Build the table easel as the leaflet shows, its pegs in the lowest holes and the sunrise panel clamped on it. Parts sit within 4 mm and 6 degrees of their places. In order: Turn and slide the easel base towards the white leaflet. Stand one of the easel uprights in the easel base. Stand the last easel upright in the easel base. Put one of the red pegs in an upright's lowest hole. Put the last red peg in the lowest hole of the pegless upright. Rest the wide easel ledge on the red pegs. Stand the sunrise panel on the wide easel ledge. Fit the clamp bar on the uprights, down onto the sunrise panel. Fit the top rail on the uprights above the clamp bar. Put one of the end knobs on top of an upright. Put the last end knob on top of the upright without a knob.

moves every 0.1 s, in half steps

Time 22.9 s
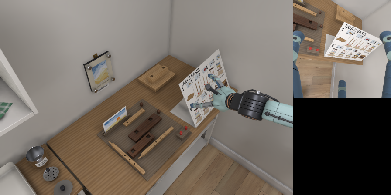C547 R562668408471560574585480549142t500418647i571541647m429541647e651622311

hold
B501499500
B503496500
B506492501
B509487501
B513483502
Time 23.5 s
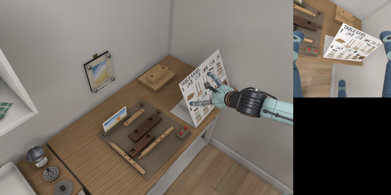C547 R562668412471560574585480549142t500418647i571541647m429541647e650622315

B515479502
B518476502
B520473502
B522470503
B524467504
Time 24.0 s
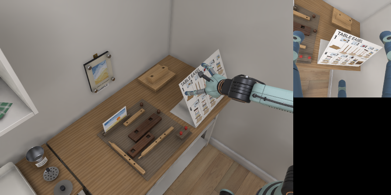C547 R558668428470560574584480550142t500418647i571541647m429541647e647622332

B525466504
B526464503
B527463503
B528463503
B528462504
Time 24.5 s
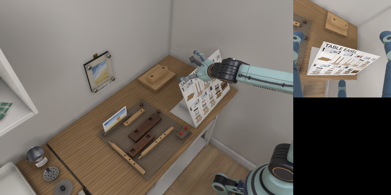C547 R553668448469560574584480551142t500418647i571541647m429541647e643622356

B527463504
B526463504
B526464503
B525466503
B524469503
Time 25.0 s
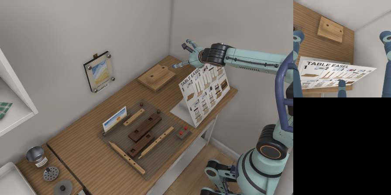C547 R548668472468560573583480552142t500418647i571541647m429541647e639622380

B522471503
B519474502
B516478502
B514481502
B511485502
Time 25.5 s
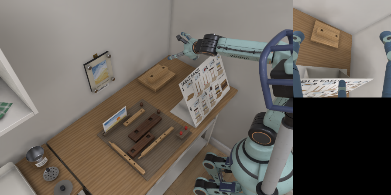C547 R543668490468560573583480553142t500418647i571541647m429541647e635622396

B508489501
B505493500
hold
hold
hold
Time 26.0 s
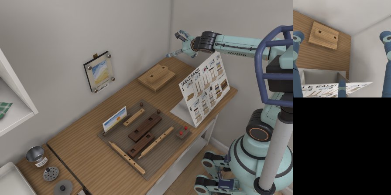C547 R542668494468560573583480553142t500418647i571541647m429541647e635622400

R500496500
R500488500e500488500
R500476500e503474500
R500464500e501464501
R500456500e500462500
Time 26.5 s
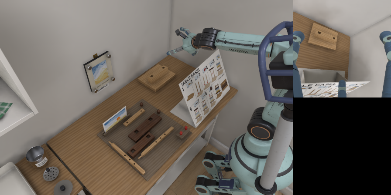C547 R542663493468560573583480553142t500418647i571541647m429541647e635618400

R500448500e500460500
R500452500e500460500
R499456501e500460500
R499456501e500460500
R500460500e500460500
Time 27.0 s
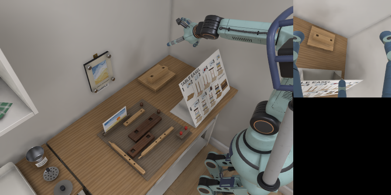C547 R542650493468560573583480553142t500418647i571541647m429541647e635607401

R500458500e500460500
R500456500e500458500
R500458500e500458500
R500460500e500456500
R499458501e500456500
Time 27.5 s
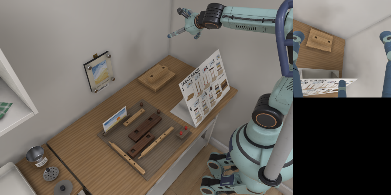C547 R542639493468560573583480553142t500418647i571541647m429541647e635596401

R499458501501500501500e500456500
R500462500e500456500
R500466500e500456500
R500478500499500499500e499456501
R500492500e497472503
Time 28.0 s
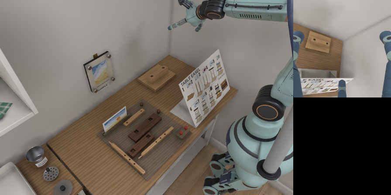C547 R542629493467559573583481553142t500418647i571541647m429541647e635584401

hold
hold
hold
R501496499
hold
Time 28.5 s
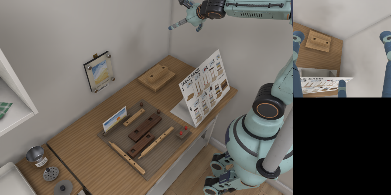C547 R542629493468560573583480553142t500418647i571541647m429541647e635583401

E498509
E492532
E484562
E478583
E478584
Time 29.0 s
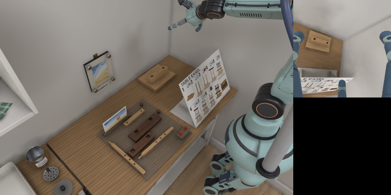C547 R542629493468560573583480553142t500418647i571541647m429541647e635583401

E483562
hold
hold
hold
hold
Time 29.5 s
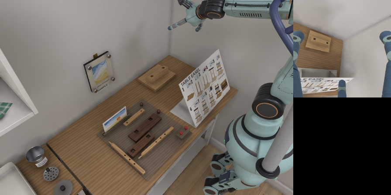C547 R542629493468560573583480553142t500418647i571541647m429541647e635583401

hold
hold
R502508507499498494500t500502500i498499500m502499500
R502522517499494489500t500512500i490494500m510494500
R497540529498486480500i490494500m510494500
R492556538499480470500t500510499i491495499m509495499
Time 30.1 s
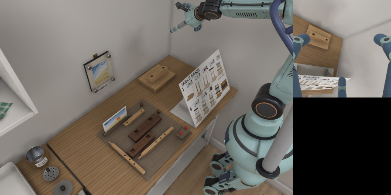C547 R542635498470564570576472559125t500429647i561535647m439535647e632582402

R483570546498474465500t500507499i491495499m509495499
R475578552497470463500t500505500i490495500m510495500
R473582555495468462500t500505500i489494500m511494500
R469582553494468464500t500506500i489494500m511494500
R469582553494468464500t500508500i490494500m510494500
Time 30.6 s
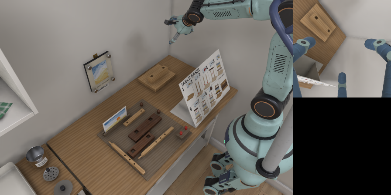C547 R536655510475576560546455576098t500438646i547527647m453527647e613584417

R469582553492468462500t500509500i496497500m504497500
R468584551489466463500t500509500i496497500m504497500
R465584552487464466500t500509500
R466584550487462469500t500499501i495497500m505497500
R469584547486462470500t500512499i481489496m519489496
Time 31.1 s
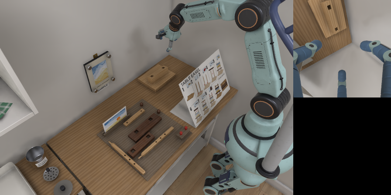C547 R526681525486589544499456590077t500449647i539522646m461522646e594594437

R469586547485460472500t500505499i495497499m505497499
R467588546482458475500t500503500i505503501m495503501
R466588547479458478500
R466586547478456479500
R467588546478454482500t500499500
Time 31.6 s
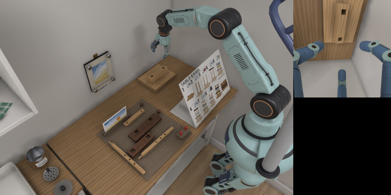C547 R517705537495597522455478587075t500454647i539523647m461523647e578616459

R467586546479454488500
R470578543479456493500
R474568538484460497500
R481546526490472500500
R487526515494484501500
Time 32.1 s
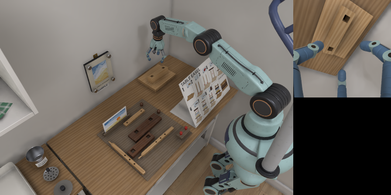C547 R511723546496600505428493569076t500453647i540523647m460523647e569648475

R494512508497492503500
R499506504500496503500
R500500503
R499500502500500500500
hold
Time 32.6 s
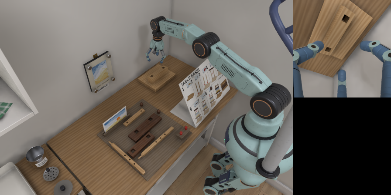C547 R510724546495600504426493566076t500453647i540523647m460523647e569653477

hold
R503508500
R503520500
R504538501
R504554501500502500500
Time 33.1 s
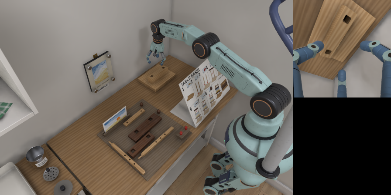C547 R511730546495600504426493567076t500453647i540523647m460523647e569654477

R506560502
R506556502
R506544499
R503528500
R502512501
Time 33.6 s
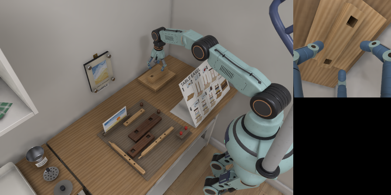C547 R512741547495600504426493567076t500453647i540523647m460523647e569658478

hold
hold
hold
R498510499
R498522499500502500500
R500536500
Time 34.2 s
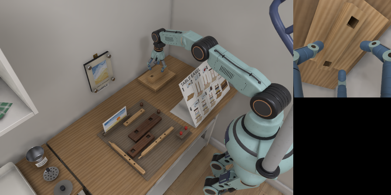C547 R512743547495600504426493567076t500453647i540523647m460523647e569660479

R500546500
R500546500
R500538500t500506500i495497500m505497500
R500524500t500512500i489494500m511494500
R500516500t500512500i489494500
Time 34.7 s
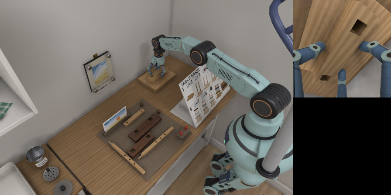C547 R512754547495600504427493568066t500459647i536520647m465520647e568667479

Rt500502499i497498499m503498499
Rt500506498i494497497m506496497
Rt500512496i488493495m513493495
Rt500516496i484491494m517490494
Rm513491495
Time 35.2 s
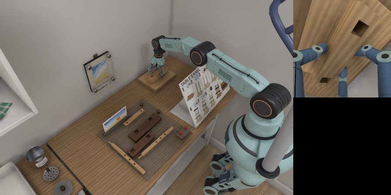C547 R512755546495600504427493568049t500462646i525516644m475516645e568667479

Rt500518495i488490495m512490495
hold
hold
Ri492491496
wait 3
R497498503
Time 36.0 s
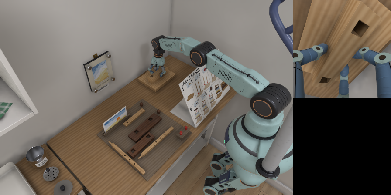C547 R512755546495600504427494568041t500463646i519516643m481516644e568668479

hold
hold
hold
hold
R500496500
R500490500
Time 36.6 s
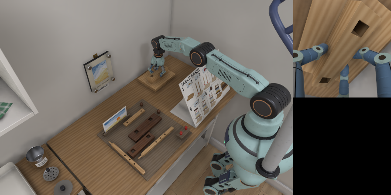C547 R512755547495600504427494568041t500463646i518516644m482516644e568668479

R501482498502502501500
R501476496502506501500
R503476490502514501500
R507482482500522500500
R508486478500528500500
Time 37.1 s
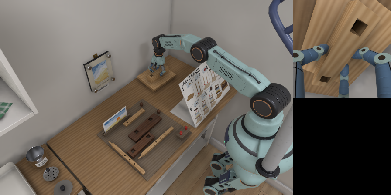C547 R513752545495600505434493575040t500464646i518516643m482516644e568660478

R509486474501532498500
R510488472501534498500
R509492471500536500500
R510496472500536500500
R510494472500534500500
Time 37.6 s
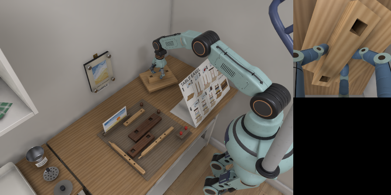C547 R515751538497600507458493591040t500464646i518516643m482516644e568649474

R510492472500534500500
R510494472500536500500
R510494472500536500500
R510494472500534500500
R510494472500534500500
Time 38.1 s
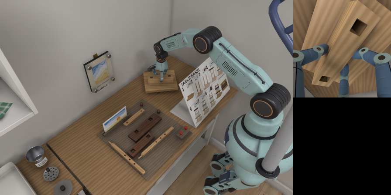C547 R518751530499600507493493600039t500464646i518516643m482516644e568642471

R510494472500534500500
R510494472500534500500
R510494472498536499500
R510494472500536500500
R510496472500534500500
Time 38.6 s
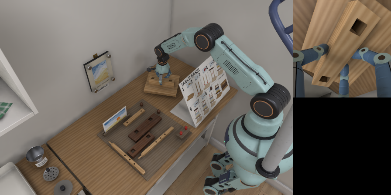C547 R521751523502600507527493596039t500464646i517516643m482516644e568636467

R510494472500534500500
R509494474500534500500
R509498474500534500500
R509502476500530500500
R507506482500522500500
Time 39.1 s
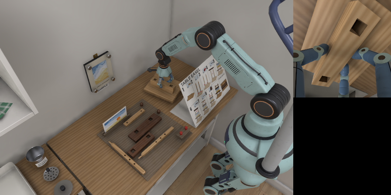C547 R523752516504600506555493583039t500464646i517516643m482516644e567633465

R505510488500516500500
R502510491
R501510496498502499500
R500510497
hold
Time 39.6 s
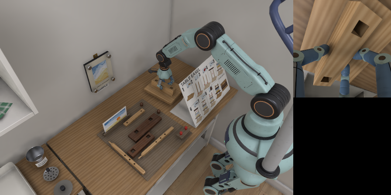C547 R524754514504600505561494579040t500466645i517518644m483518644e567634465

R500504497t500513497i494487495m507486495
R500502497501500498500t500514497i494488496m506488496
hold
R498502496
R500496500500500500500
hold
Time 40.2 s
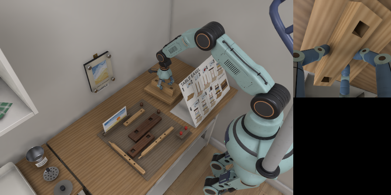C547 R524755514503600505561495579041t500467645i518519644m482519644e567634465

hold
hold
R500494500500500500500
hold
hold
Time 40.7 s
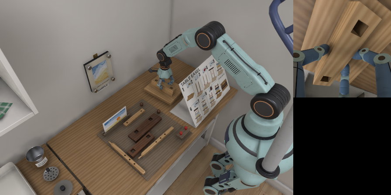C547 R524754515502600503562496579040t500466646i517517644m482518644e568633465

hold
R500494500500500500500
hold
R500496500
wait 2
R500502500t500509498i497494498m503494498
Rt500501500i500499500m500499500
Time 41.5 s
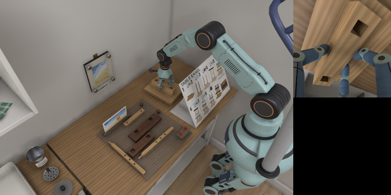C547 R524754515502600503562496579040t500465646i517517644m482518644e568634466

Rt500498500i502501500m498501500
Rt500496500i503501500m497501500
R500498497t500491500i513504501m487504501
Ri517505501m484505501
Rt500498500i517505501m483504501
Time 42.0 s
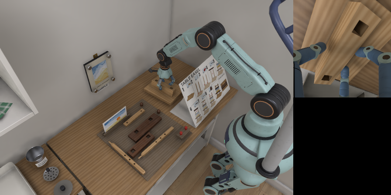C547 R524754515502600503562496579061t500457647i528522646m472523646e568633466

Ri509500501m490499501
R500500500i503498501m497497501
Ri500497500m501497500
Ri499498500
hold
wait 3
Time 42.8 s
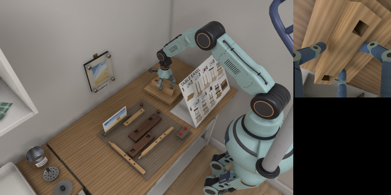C547 R524754515502600503562496579068t500458647i536521646m463522647e568633466

R500500497504500498500
R500500497505500497500
Rm501498500
hold
hold
R501504498
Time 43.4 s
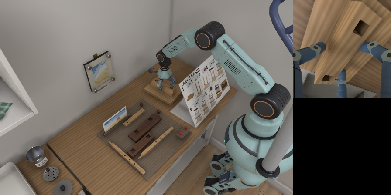C547 R524754514504600506561493579068t500458647i537521646m464521647e567633465

hold
R505490504
R506470508
R505452507500498500500m500499500
R498446499503494503500t500506500i495497500m505497500
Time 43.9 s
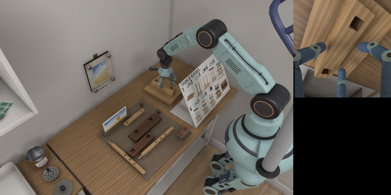C547 R525749515503600506561493579067t500458647i536521646m464520647e569630464

R484450482506486508500t500501500i498499500m502499500
R471458463510478510500t500507499i492495498m509496498
R456468443514470514500t500505500i496497500m505498500
R448476425516464518500
R452482414514462517500t500504501i497499501m503498501
